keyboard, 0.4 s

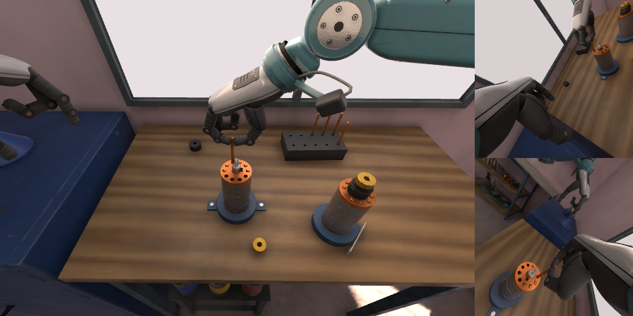R -12 246 272, -9 100 3, -99 -9 12, 0, tips 18 36 106, 19 52 108, 7 45 63. L -283 189 235, 0 100 0, -52 0 -86, 48, tips 15 -3 124, 15 -90 125, 6 -44 74. Base. Head 1 46. Camera 1267, 0 72 69, 100 0 0

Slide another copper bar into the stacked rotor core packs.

R> f37
